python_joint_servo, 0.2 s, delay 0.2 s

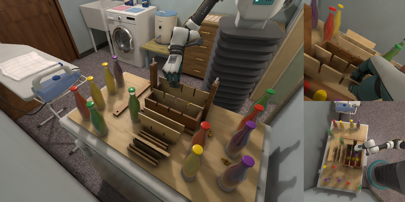R joints 1 31 116 24 -71 32, 469 -333 981, 12 21 -97, 96 -26 6, 0, tips 15 40 123, 22 54 125, 6 53 125, -10 43 56, -22 42 51. Torso joints 448. Base. Camera 1038 -277 1425, -68 -22 -70, -28 96 -3
arm.servo_j([0.022, 0.534, 2.018, 0.424, -1.247, 0.567])
arm.gripper.move(0.000)
arm.move_thumb(0.015, 0.040, 0.123)
arm.move_index(0.022, 0.054, 0.125)
arm.move_middle(0.006, 0.053, 0.125)
arm.move_ring(-0.010, 0.043, 0.056)
arm.move_little(-0.022, 0.042, 0.051)
torso.move(0.448)
base.move(0.000, 0.000, 0.000)

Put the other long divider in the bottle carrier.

arm.servo_j([0.016, 0.504, 1.979, 0.401, -1.210, 0.543])
arm.move_thumb(0.020, 0.077, 0.101)
arm.move_index(0.019, 0.032, 0.113)
arm.move_middle(0.004, 0.034, 0.113)
arm.move_little(-0.021, 0.042, 0.051)
